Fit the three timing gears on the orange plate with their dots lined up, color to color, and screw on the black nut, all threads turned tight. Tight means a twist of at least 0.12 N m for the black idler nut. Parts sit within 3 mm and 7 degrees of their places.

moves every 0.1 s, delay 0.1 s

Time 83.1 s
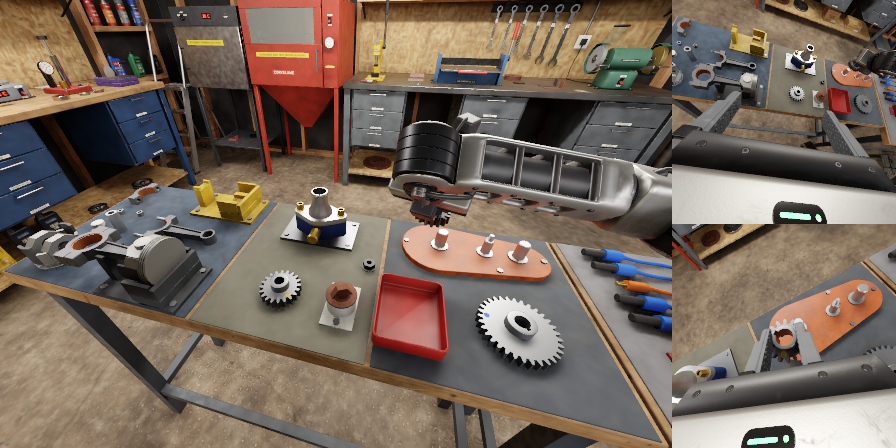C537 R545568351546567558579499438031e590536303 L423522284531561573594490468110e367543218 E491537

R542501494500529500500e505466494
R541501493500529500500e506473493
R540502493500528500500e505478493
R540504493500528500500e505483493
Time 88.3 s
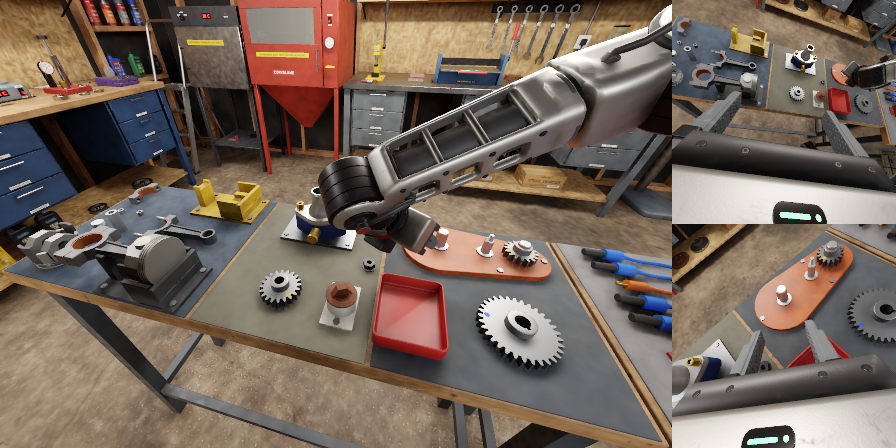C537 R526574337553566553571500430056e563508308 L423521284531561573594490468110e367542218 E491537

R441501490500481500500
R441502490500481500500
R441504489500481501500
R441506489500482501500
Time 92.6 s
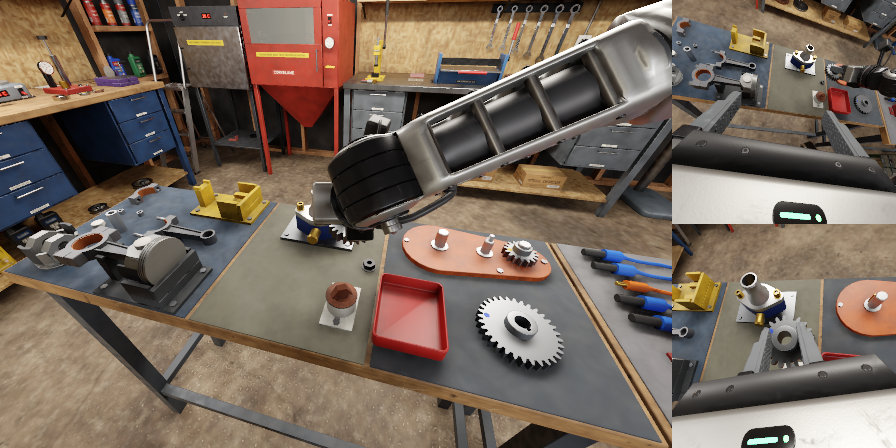C537 R505565339496567574600501505033e570502304 L423522284531561573594490468110e367543218 E491537

R556492512500491499500e571519462
R556494512500491500500e566526456
R556497512501491500500e559532451
R555499511501490500500e549541450
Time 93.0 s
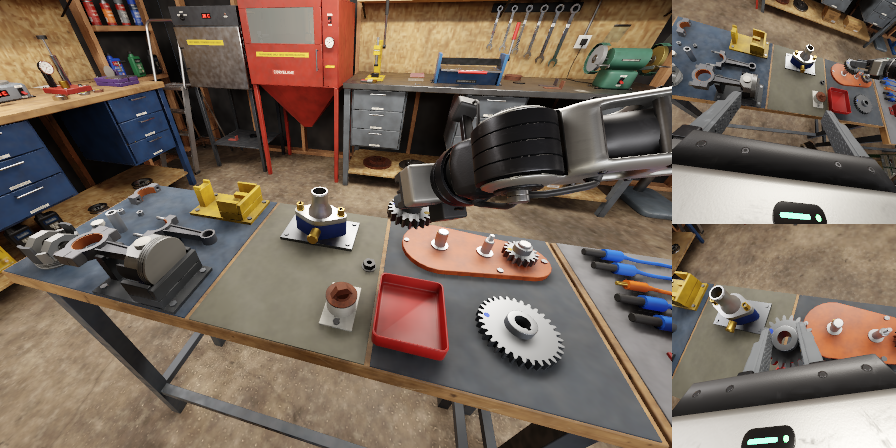C538 R529562345485567572598500520033e602510287 L423522284531561573594490468110e367543218 E491537

R555502510500491500500e538544452
R555504510500491499500
R553508510501491499500
R549511509501491500500
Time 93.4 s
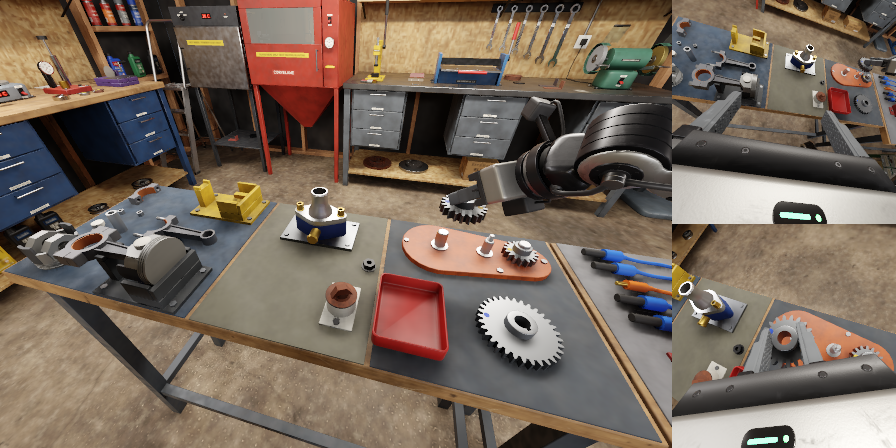C537 R553564350475567569594501534033e620528266 L423522284531561573594490468110e367543218 E491537

R542515507500493499500
R534516505501494499500
R522514503501496499500
R512509502500498499500
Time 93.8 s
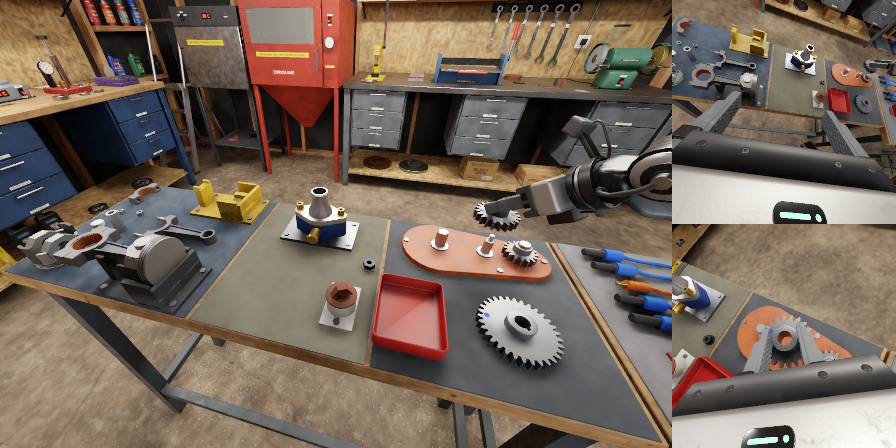C538 R571571354467567567590500544033e624539253 L423522284531561573594490468110e367543218 E491537

R505504501
hold
hold
hold
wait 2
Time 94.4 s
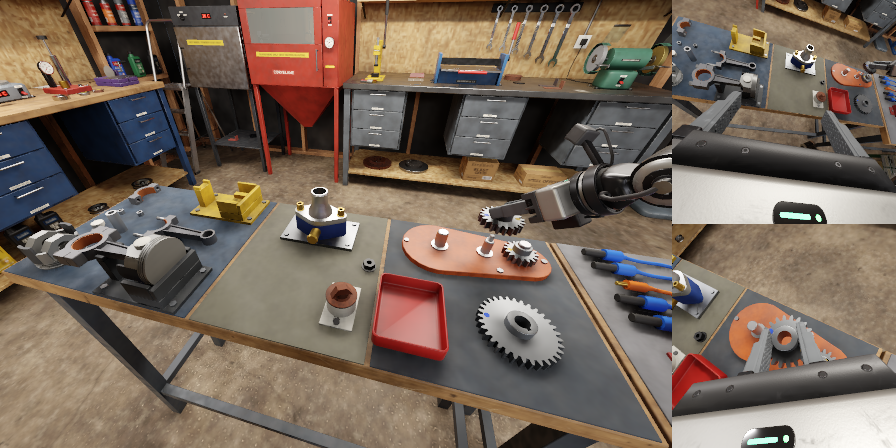C538 R573573354467567566590500544033e624539253 L423522284531561573594490468110e367543218 E491537

R499497499500499501500
hold
hold
hold
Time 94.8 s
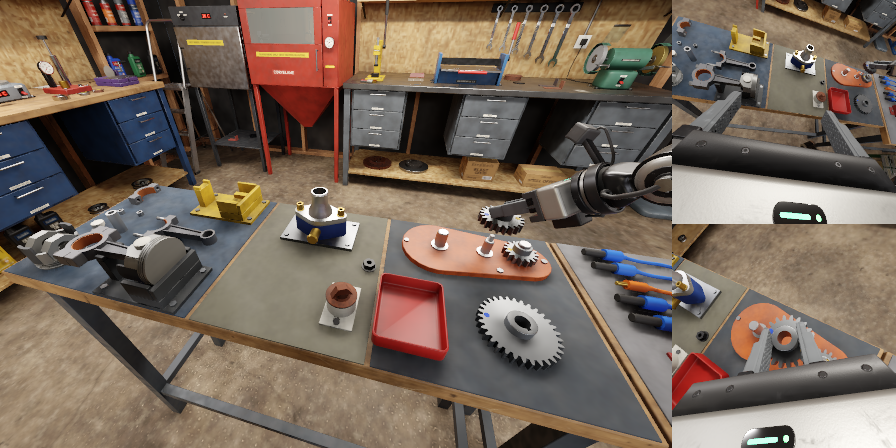C537 R573572354466567566589501545033e624539253 L423522284531561573594490468110e367543218 E491537

R500506500501500500500
R500512500
R500515500
R500514500
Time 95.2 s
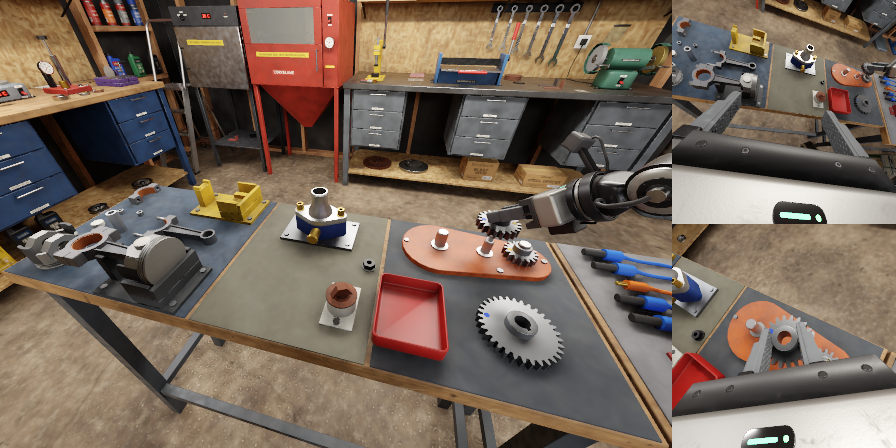C538 R573576354466567566589500545033e624539253 L423522284531561573594490468110e367543218 E491537

R499514500
R500515499
R500515499
R500515499
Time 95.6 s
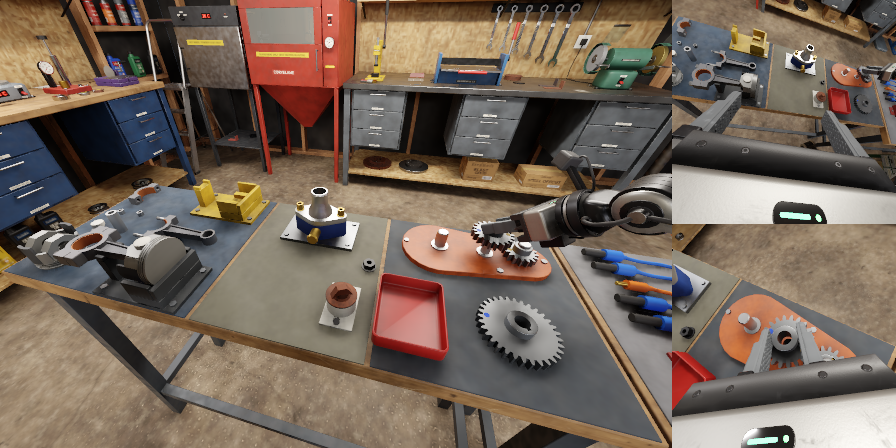C538 R573583354466567566589500545033e624539254 L423522284531561573594490468110e367543218 E491537

R500514500
R500514500
R500511499
R500507499
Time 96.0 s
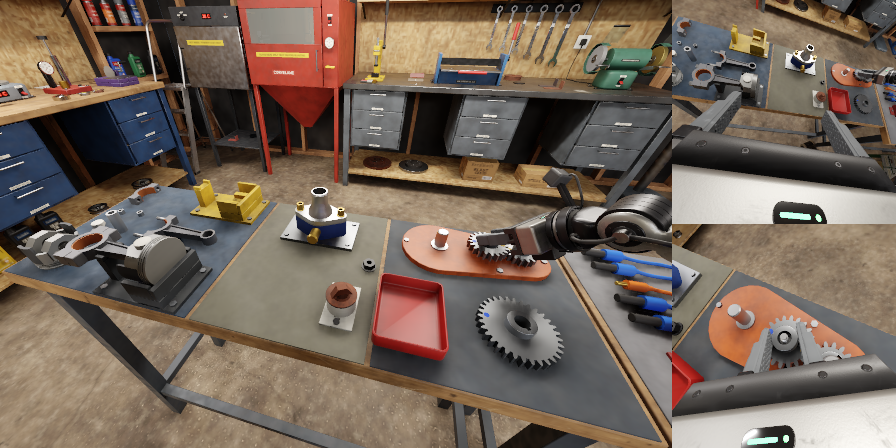C537 R573590354466567566589500545034e624539255 L423522284531561573594490468110e367543218 E491537

R500502500
hold
hold
R500501500500500499518
hold
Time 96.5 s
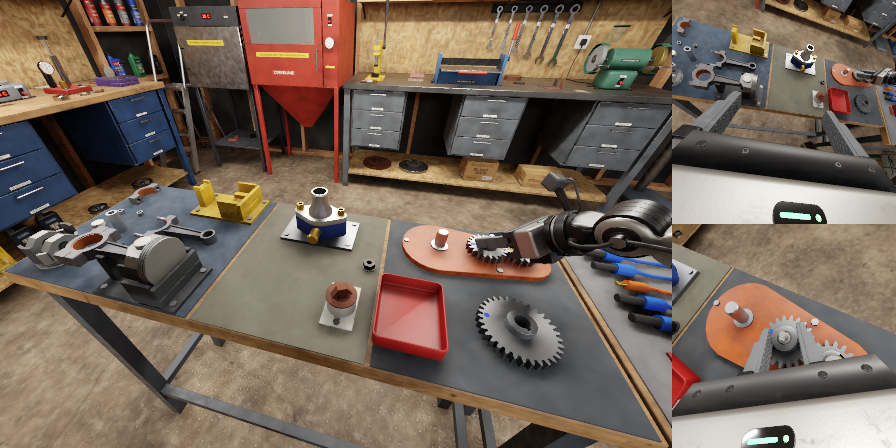C537 R573591354466567567589500545033e624539255 L423522284531561573594490468110e367543218 E491537

R500502500499500500500
R500501499
hold
R500496500
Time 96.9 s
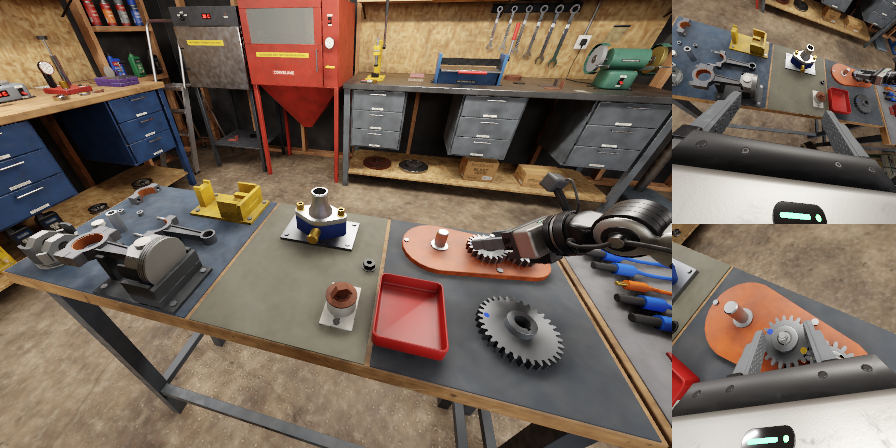C537 R572592354467567566589500545051e624539256 L423522284531561573594490468110e367543218 E491537

R500490499501499500500
R499482493500495500500
R499477485499490500500
R498480475498484499500
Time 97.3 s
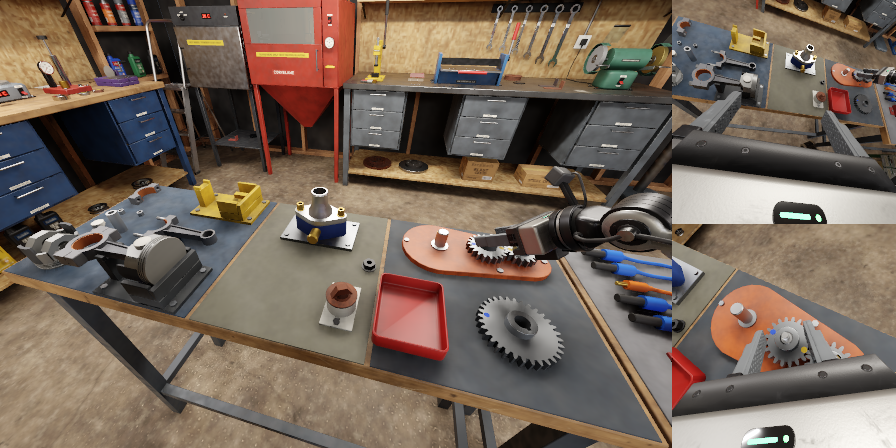C537 R572587353465567565588500548051e624540253 L423522284531561573594490468110e367543218 E491537

R497487468498479498530
R497491464498476498500
R497494462497475497500
R497496461498474497500
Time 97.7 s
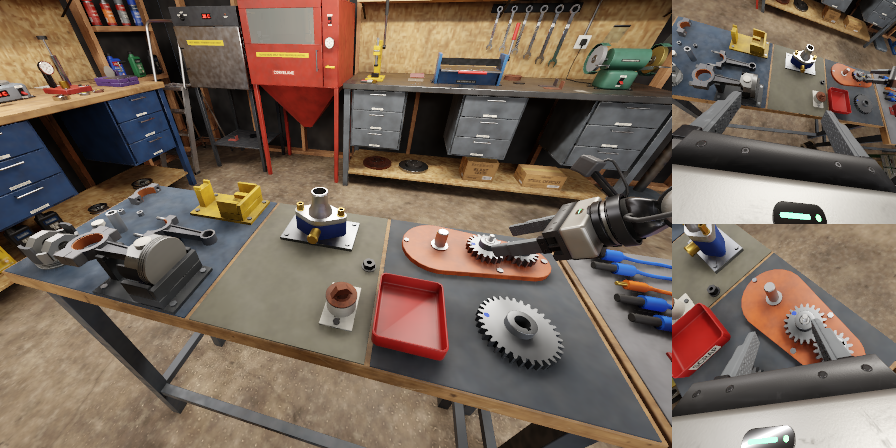C537 R572580337447570548567499575081e625545242 L423522284531561573594490468110e367543218 E491537

R497497461498474497500
R498499461498474497500
R499501461498475497500
R500503466498478497500
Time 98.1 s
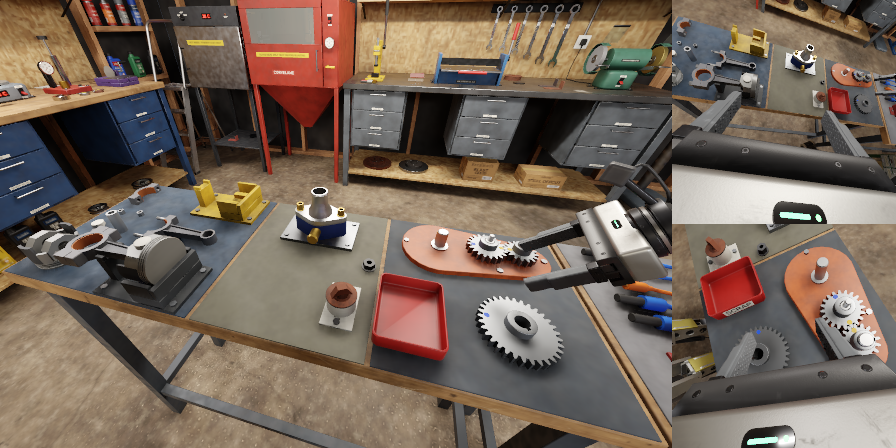C537 R571579320436574523533499594081e625547238 L423522284531561573594490468110e367543218 E491537

R500504472499482497500
R501503481499488498500e499504498
R501503489499493499500
R500502496
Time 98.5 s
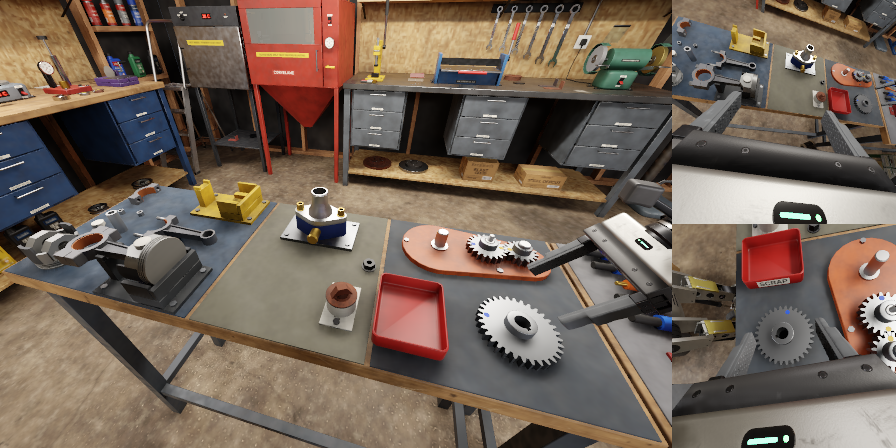C537 R571580310435576508511499599081e624548236 L423522284531561573594490468110e367543218 E491537

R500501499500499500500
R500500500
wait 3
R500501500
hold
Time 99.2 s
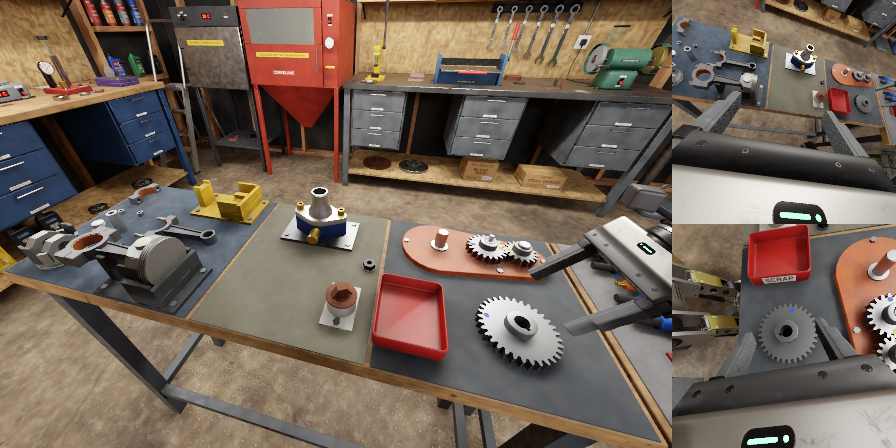C537 R571581309435576506508499600081e624548236 L423522284531561573594490468110e367543218 E491537

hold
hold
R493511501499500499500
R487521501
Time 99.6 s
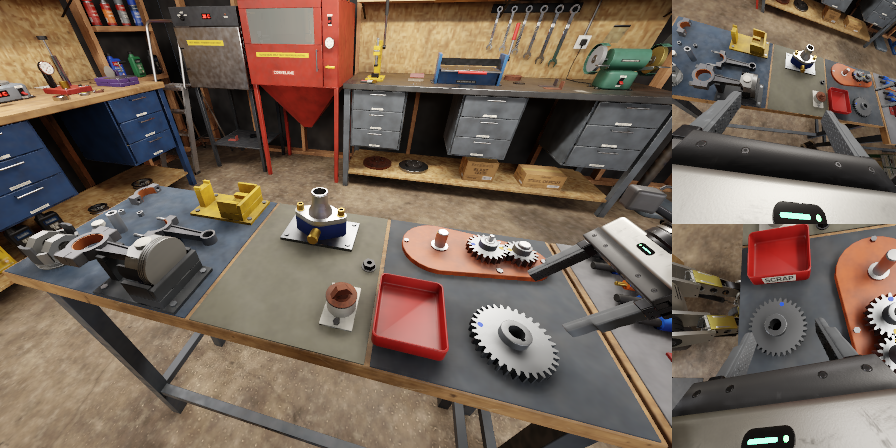C537 R571581309436576506508499600081e624548236 L423522284531561573594490468110e367543218 E491537

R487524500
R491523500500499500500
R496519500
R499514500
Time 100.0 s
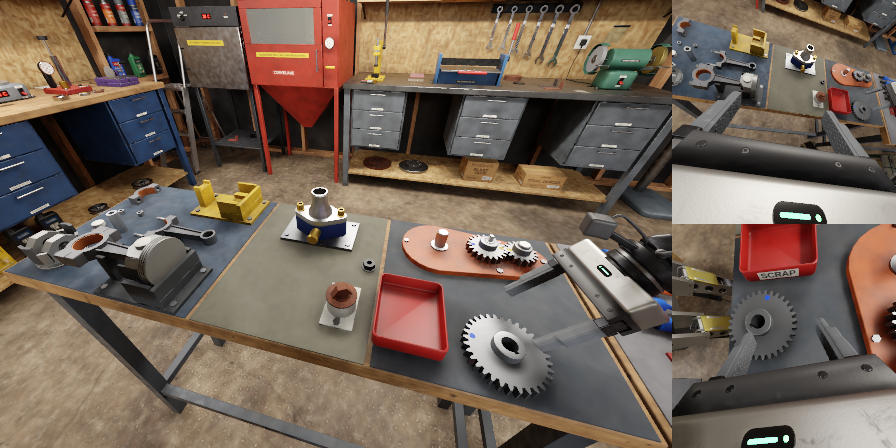C537 R566592309436577504507500600081e625546238 L423522284531561573594490468110e367543218 E491537

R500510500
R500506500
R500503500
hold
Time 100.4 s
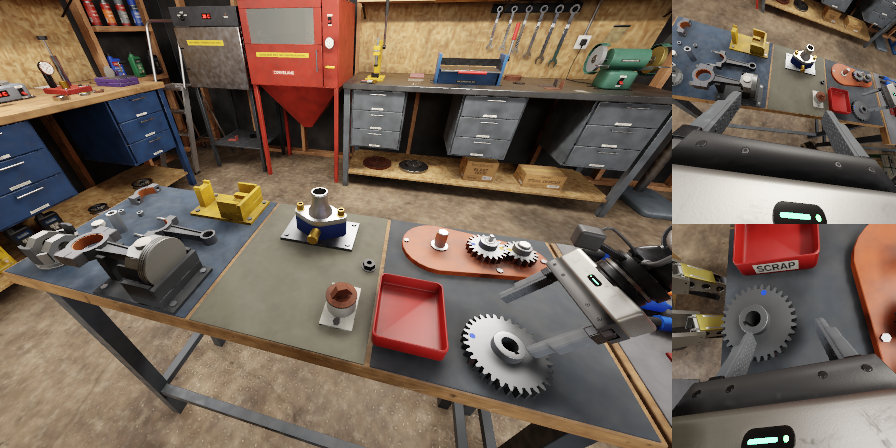C537 R566595309436577504507500600081e625546239 L423522284531561573594490468110e367543218 E491537

hold
R500498500
R500492500e499506499
R499481499e499505498
R498472496500499500500e500502496
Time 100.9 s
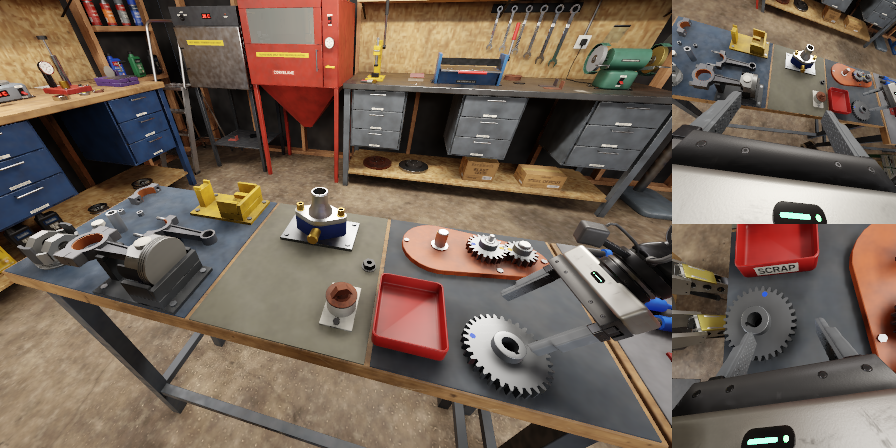C537 R566593309436577504507500600081e625547238 L423522284531561573594490468110e367543218 E491537

R493471487500495500500e500501495
R489475480500492500500e499504496
R490485481500493500500
R493496486500495500500
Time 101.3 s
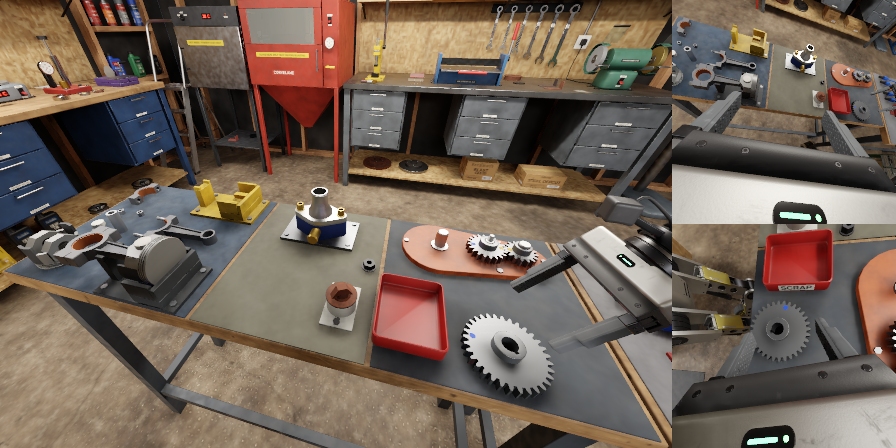C537 R562581302436577500499500600081e624548237 L423522284531561573594490468110e367543218 E491537

R497500493500497500500
R499500498
hold
hold
R493511500
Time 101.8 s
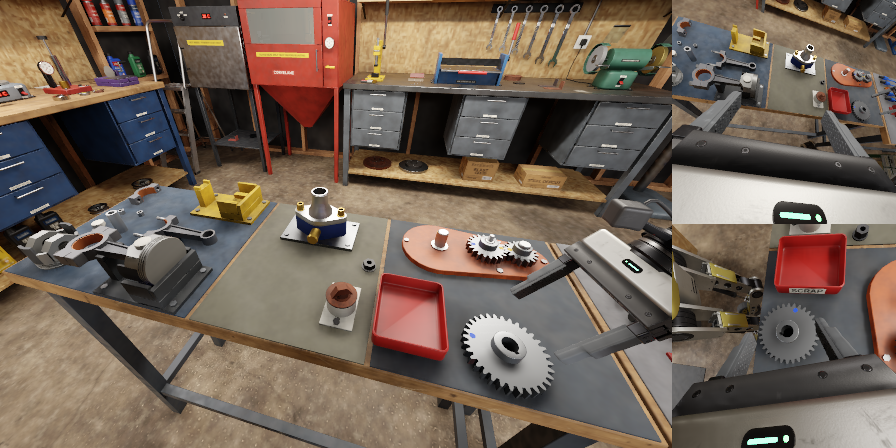C537 R561581300436577497496500600081e624549235 L423522284531561573594490468110e367543218 E491537

R487521500500500501500
R488524499
R492523499
R496519500
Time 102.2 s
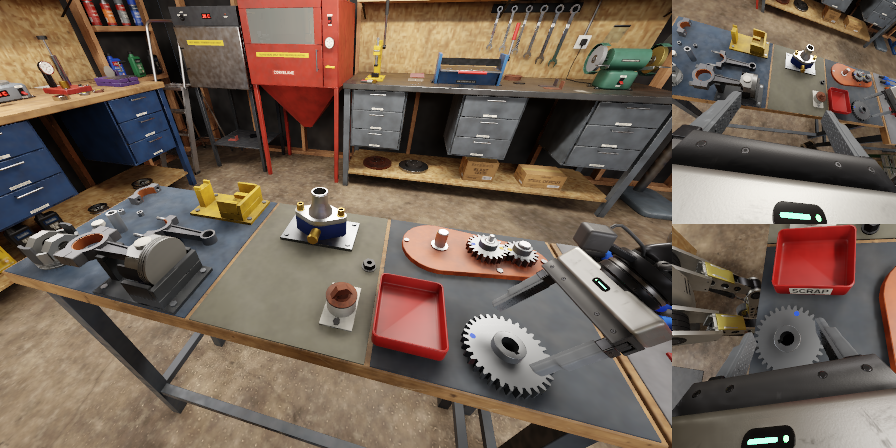C537 R556591299436576497496500600081e624547237 L423522284531561573594490468110e367543218 E491537

R499514500500499500500
R501510500
R501506500
R500503500
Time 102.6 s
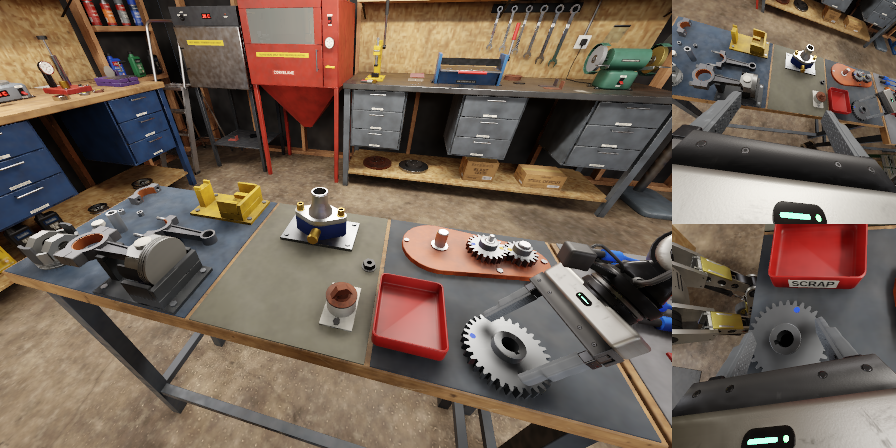C537 R556595299436576497495500600081e625546237 L423522284531561573594490468110e367543218 E491537

hold
hold
hold
R500500500500500500460
R500500500500500500460
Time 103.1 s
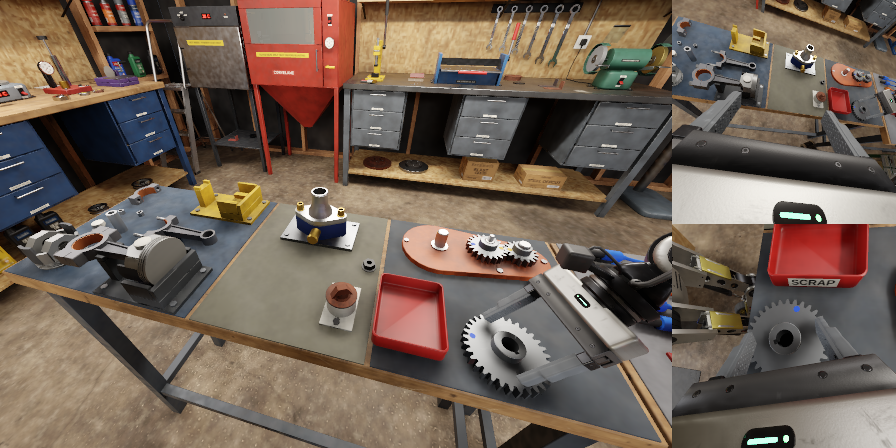C537 R556596299436576497495500600081e625546238 L423522284531561573594490468110e367543218 E491537

R500500500500500500460
R500500500500500500481
hold
hold
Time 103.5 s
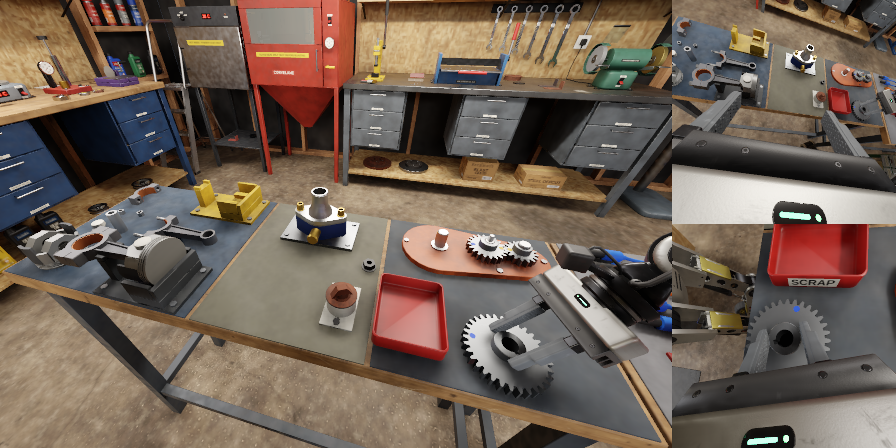C537 R556596299436576497495500600042e625546238 L423522284531561573594490468110e367543218 E491537

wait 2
R500497500
R500492500
R499481505500504500500e500504497
R498466513501510501500e499505499
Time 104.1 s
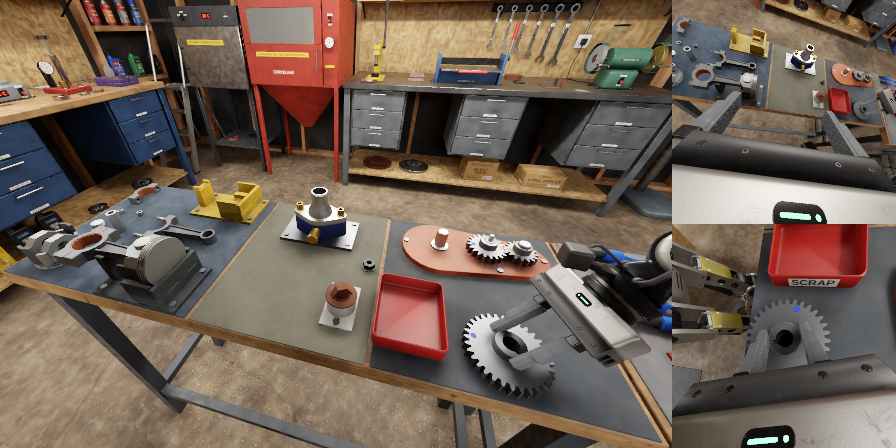C538 R556594299436577497495500600042e624546237 L423522284531561573594490468110e367543218 E491537

R499459523501517501500
R499466531500525501500
R499476536500529500500
R499483536501530500500
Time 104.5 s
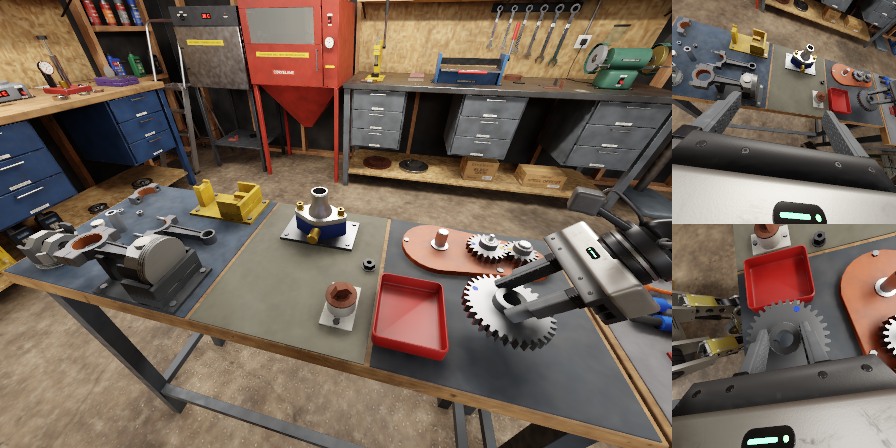C538 R555580311438577517526500596042e625546238 L423521284531561573594490468110e367543218 E491537

R499486534501531501500
R499488532501530501500
R500489531501530501500
R500490529500529501500
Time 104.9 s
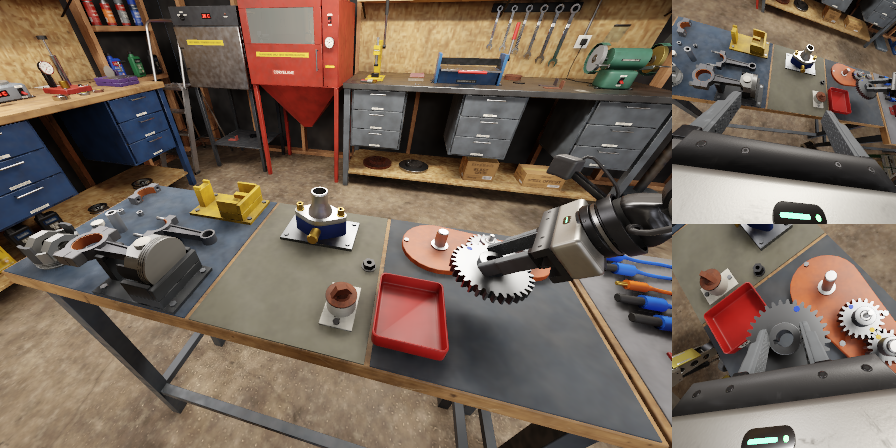C538 R555576326453577543567500574042e625542244 L423521284531561573594490468110e367543218 E491537

R500491527501528500500
R501492525501529500500
R501492524501529500500
R501492523501530500500e488480538
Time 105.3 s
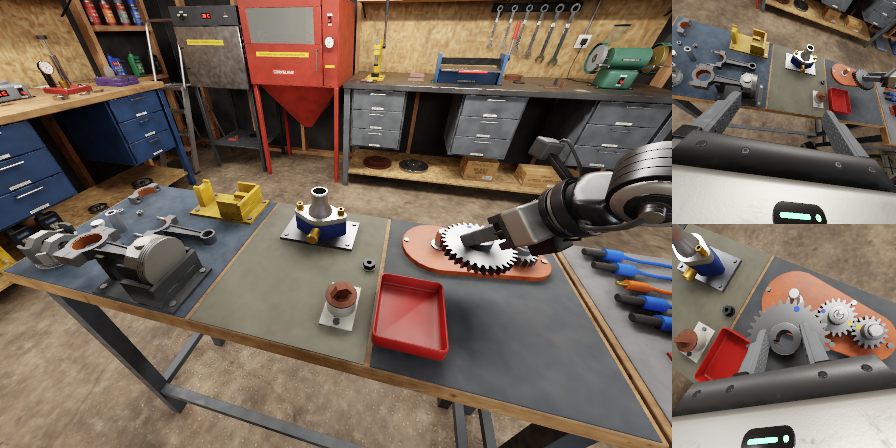C538 R554574337476577559592500538042e623536256 L423521284531561573594490468110e367543218 E491537

R501492522501531500500e483477542
R501492521501531500500e478476543
R501494518501531500500
R501494516501531500500
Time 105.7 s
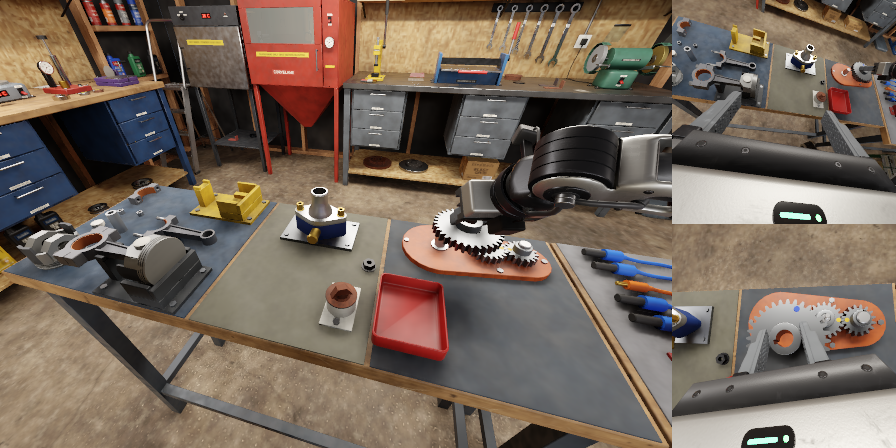C538 R555573347506577564600499492042e616527275 L423522284531561573594490468110e367543218 E491537

R500494514501531500500
R499494512501531500500
R499495510501531500500e466490531
R499496509501531500500e466491527
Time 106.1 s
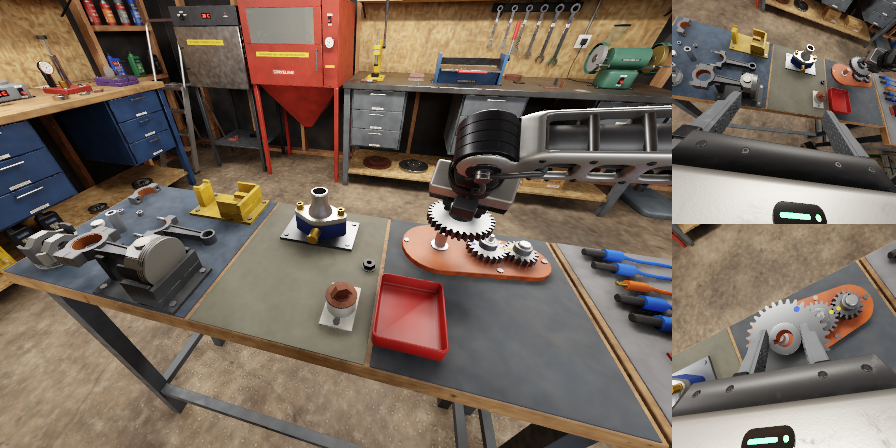C538 R555572354535577554584499446042e602521292 L423522284531561573594490468110e367543218 E491537

R498496508501531500500e466494524
R497497506501530500500e468498521
R497497503501527500500e470496517
R497499502500524500500e473493512
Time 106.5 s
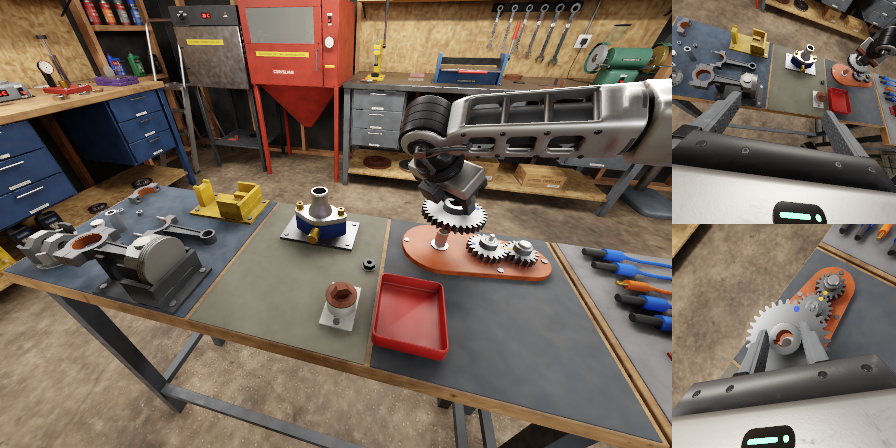C538 R554572357556577532550499414042e587519303 L423522284531561573594490468110e367543217 E491537

R497498501501518499500e479494508
R498497500501511499500e486495505
R499497499501505500500
R499497500501502500500
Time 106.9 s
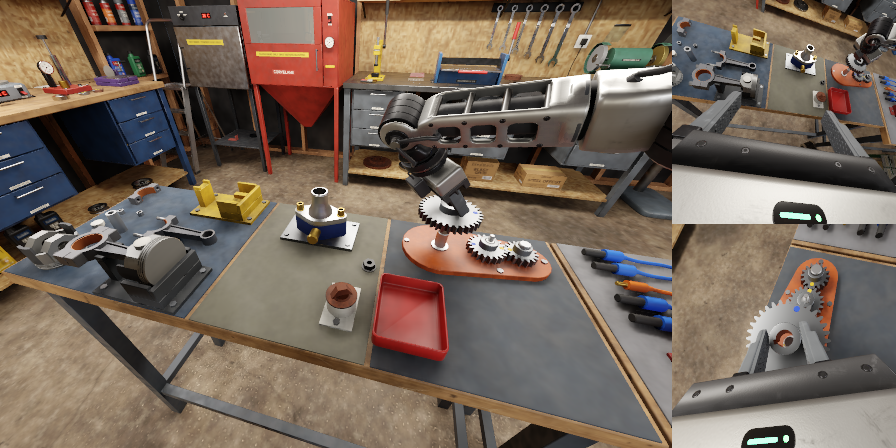C538 R553573358562576518528500404042e577517307 L423522284531561573594490468110e367543218 E491537

hold
R499496499500500499500
hold
R500500499
R500506499
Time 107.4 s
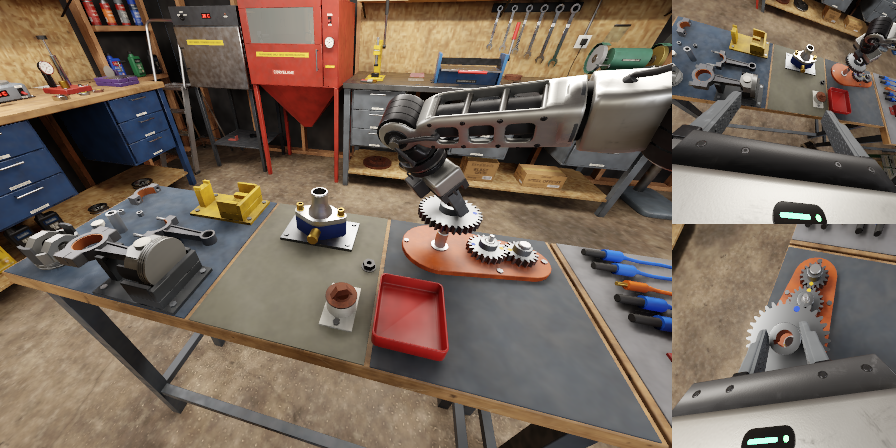C538 R553573358562576517527500404042e577517307 L423522284531561573594490468110e367543218 E491537

R500510498500499500500
R500511499e501503500
R500511499500500500500e499503501
R498512499e498505502
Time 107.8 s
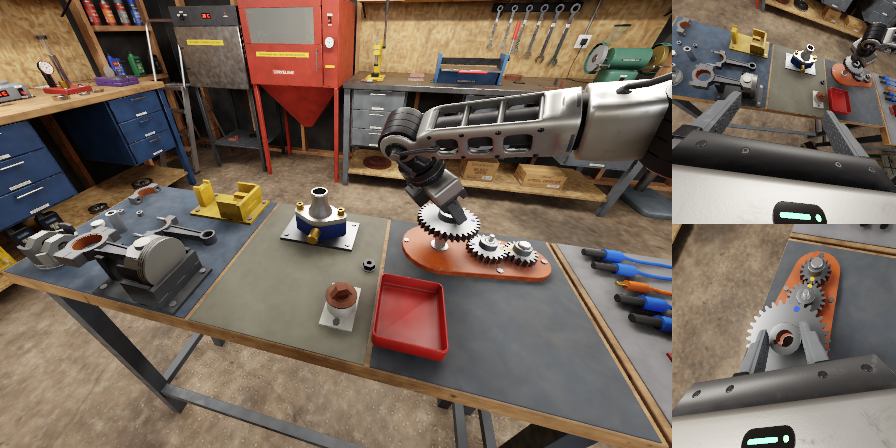C538 R554579358562577518528500404042e577520308 L423522284531561573594490468110e367543218 E491537

R498512499e498506502
R499512499e498506502
R499512499e498506502
R499513499e498506502
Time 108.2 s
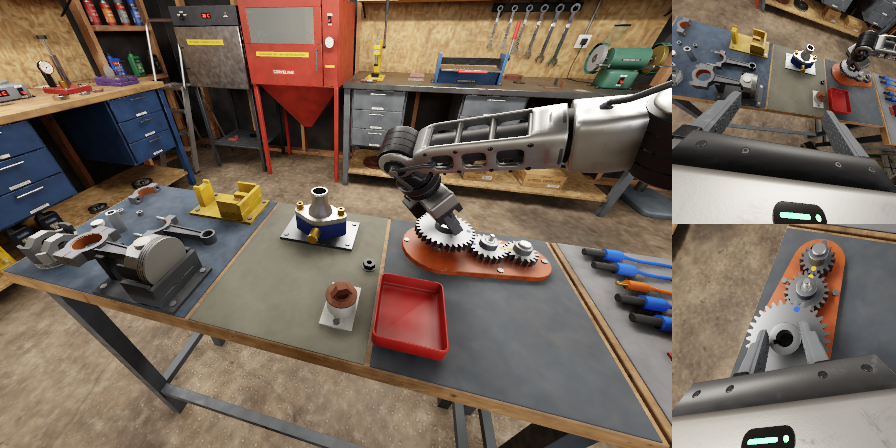C538 R554585358562577518528500404042e577522308 L423522284531561573594490468110e367543218 E491537

R499511499e498506502
R499507499e497504502
R499502499e498501501
Re499498500
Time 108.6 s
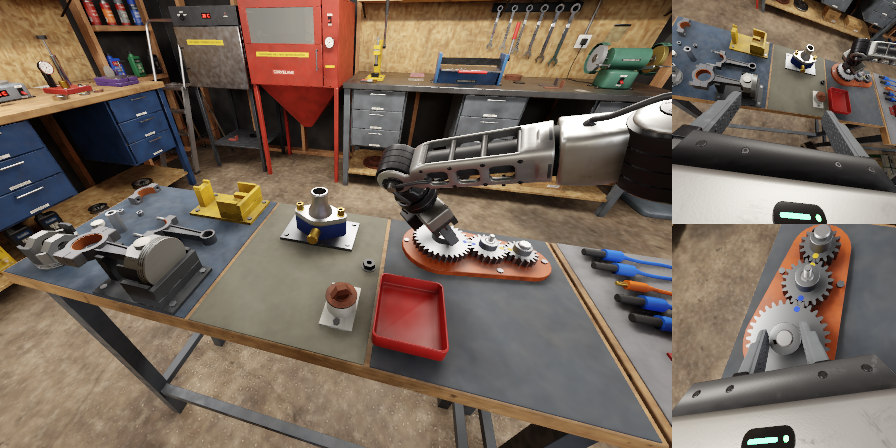C538 R554591358562577518528500404042e576525309 L423522284531561573594490468110e367543218 E491537

hold
hold
R500500499500500500517
hold
hold
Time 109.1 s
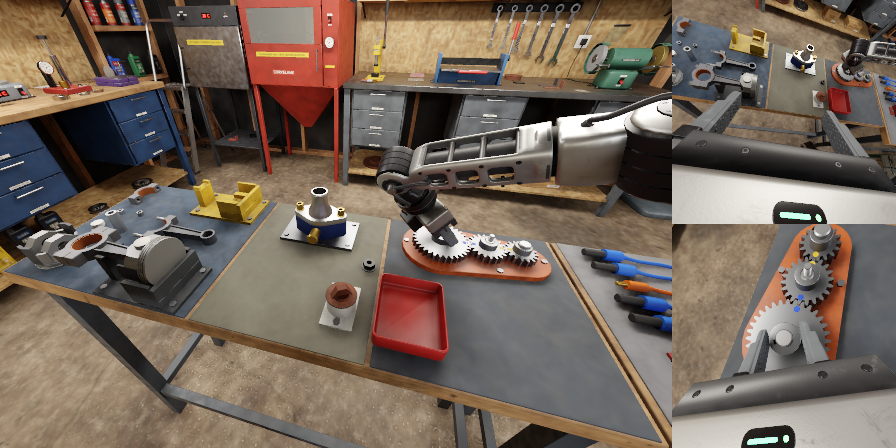C537 R554592358562577518528500404042e576525309 L423522284531561573594490468110e367543218 E491537

hold
hold
hold
hold
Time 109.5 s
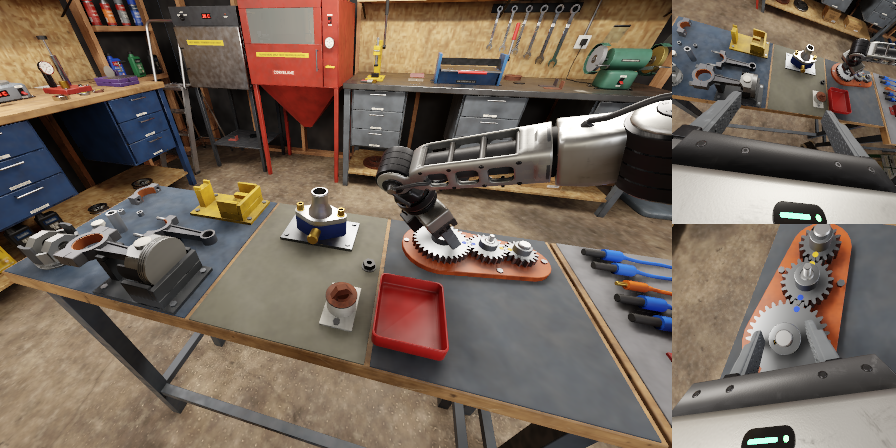C537 R554592358562577518528500404059e576525310 L423522284531561573594490468110e367543218 E491537

hold
R500498500
R500493500
R496487499499496502500
R489481498499489505500
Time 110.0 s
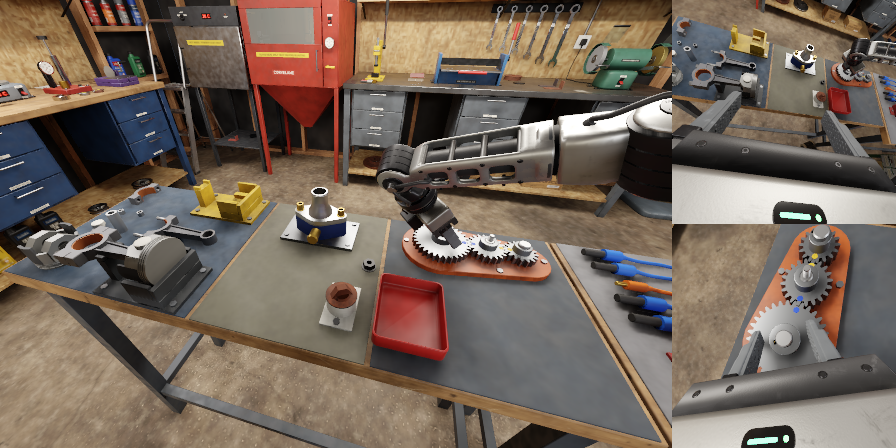C537 R554590358561577518529500404059e577523309 L423522284531561573594490468110e367543218 E491537

R482481497498483508500
R477488496497478510500
R475494495495476510500
R474497495494475510500
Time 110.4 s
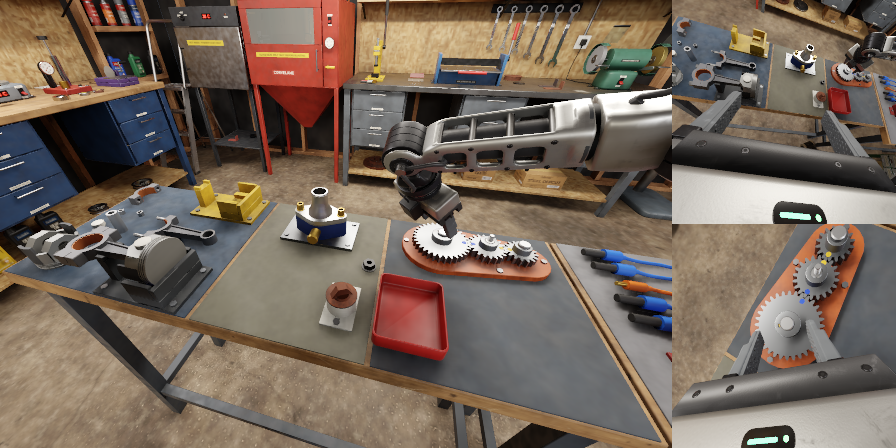C537 R547583356547584529550501414059e582520306 L423522284531561573594490468110e367543218 E491537

R474498494493475510476
R474500492492476509500
R474501492491476508500
R475501492490475507500e500501500
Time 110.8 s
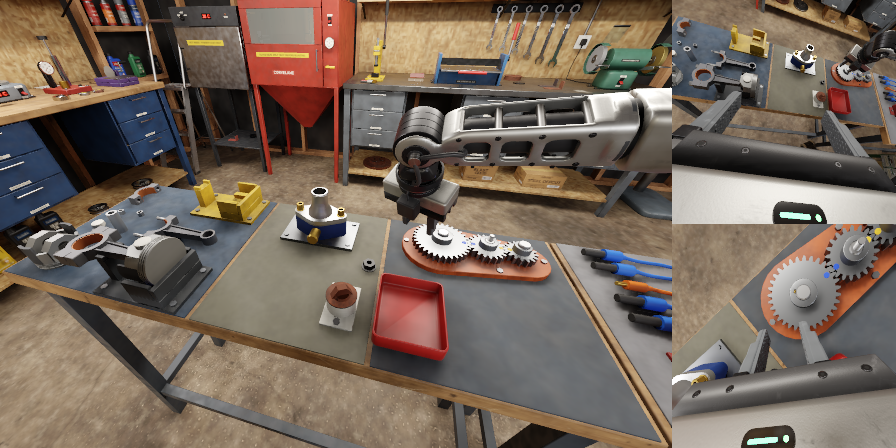C537 R535582353522592532579503438035e586521304 L423522284531561573594490468110e367543218 E491537

R475502491489475505500e497501502
R475502490488475504500e492502505
R476502490488475502500
R477503490488476501500
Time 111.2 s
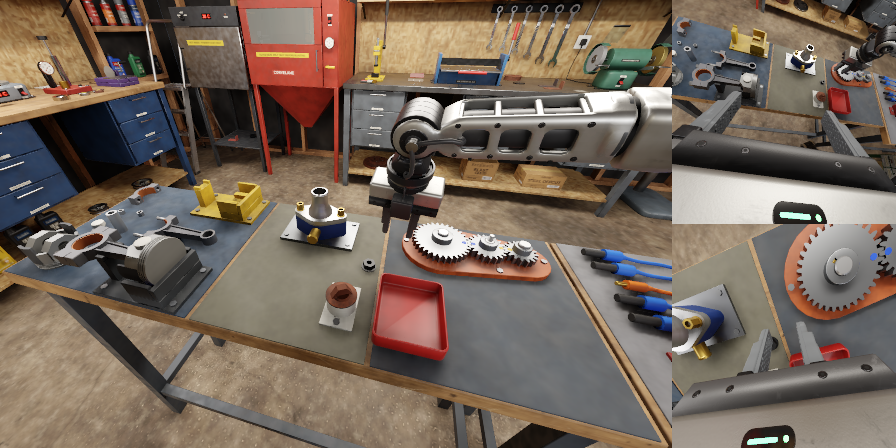C537 R524583349504598521596502472035e585521305 L423522284531561573594490468110e367543218 E491537

R479503491489478500500
R483504492491481499500
R488504494493485499500
R493503496495490499500
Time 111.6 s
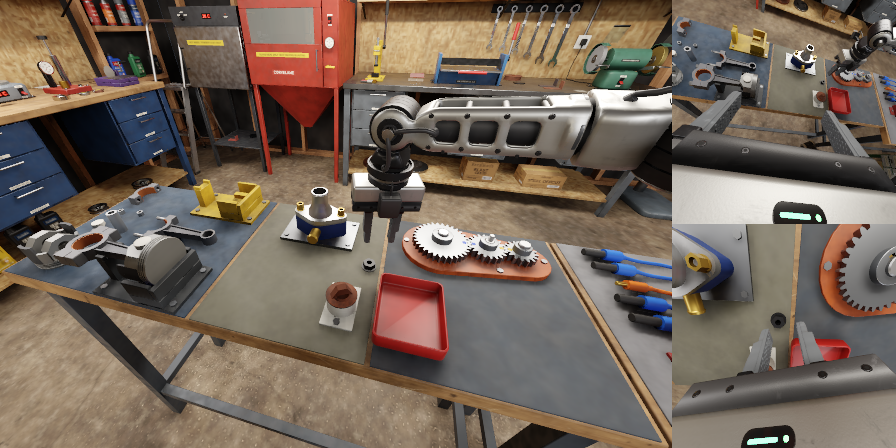C537 R514584345499600505600500505035e578523308 L423522284531561573594490468110e367543218 E491537

R496502498498495499500
hold
R500500500500500500500
R500500500
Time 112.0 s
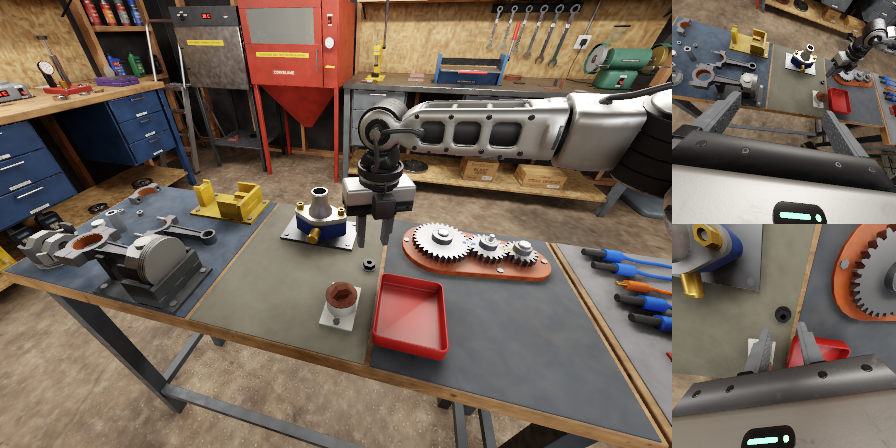C537 R512585344500600500599500515035e575524310 L423522284531561573594490468110e367543218 E491537

hold
R500506500
R499517500
R499525500
R499527500
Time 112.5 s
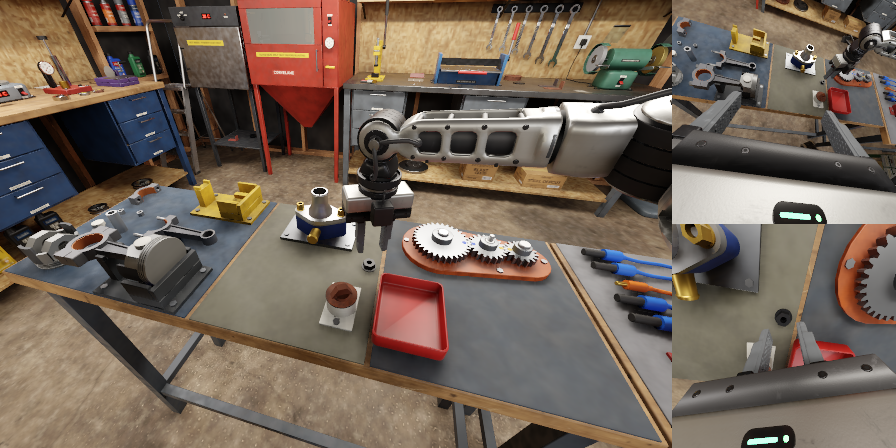C537 R512590344500600500599500515035e575526310 L423522284531561573594490468110e367543218 E491537

R500523500
R500516500
R500510500
R500506500
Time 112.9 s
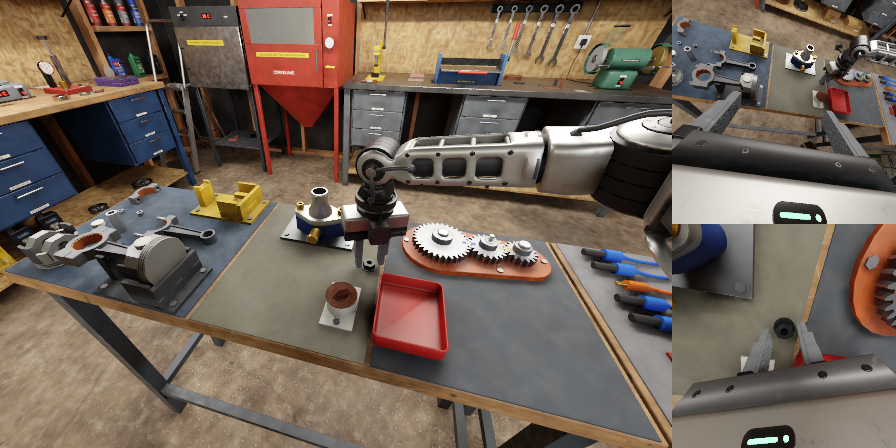C537 R512599344500600500599500515035e574530311 L423522284531561573594490468110e367543218 E491537

R500504500
hold
hold
hold
R500499500500501501477
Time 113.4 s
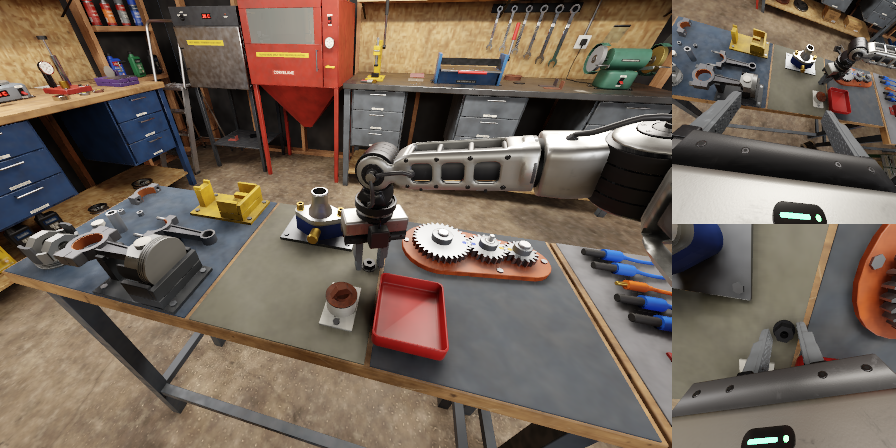C537 R512601344500600500599500515035e574531311 L423522284531561573594490468110e367543218 E491537

hold
R500500500500500500500
hold
R500498500500500500490
